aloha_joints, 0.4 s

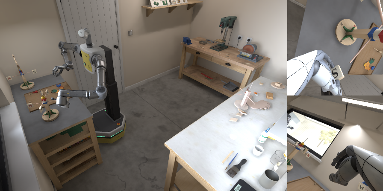R joints 26 86 -84 139 -74 -62 130, 436 -226 1092, 75 30 -59, 56 17 81, 23, tips 15 31 134, 25 70 135, 7 71 135, -11 43 71. L joints 32 62 -26 100 116 -93 88, 508 268 1046, -54 -83 -12, -20 -1 98, 24, tips 15 -23 122, 17 -78 123, 7 -48 68, -11 -46 60. Torso joints 823. Base. Camera 796 1778 2081, -53 -61 -59, -76 65 0
[0.550, 1.076, -0.446, 1.742, 2.024, -1.624, 1.535, 0.23, 0.015, -0.023, 0.122, 0.017, -0.078, 0.123, 0.007, -0.048, 0.068, -0.011, -0.046, 0.060, 0.453, 1.493, -1.469, 2.429, -1.288, -1.091, 2.262, 0.23, 0.015, 0.031, 0.134, 0.025, 0.070, 0.135, 0.007, 0.071, 0.135, -0.011, 0.043, 0.071, 0.823, 0.000, 0.000, 0.000]

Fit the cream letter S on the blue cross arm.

[0.612, 1.019, -0.503, 1.644, 2.087, -1.642, 1.747, 0.09, 0.015, -0.029, 0.121, 0.018, -0.072, 0.122, 0.007, -0.048, 0.068, -0.011, -0.047, 0.060, 0.452, 1.494, -1.469, 2.429, -1.288, -1.091, 2.262, 0.23, 0.016, 0.031, 0.134, 0.025, 0.071, 0.136, 0.007, 0.071, 0.135, -0.011, 0.044, 0.071, 0.823, 0.000, 0.000, 0.000]
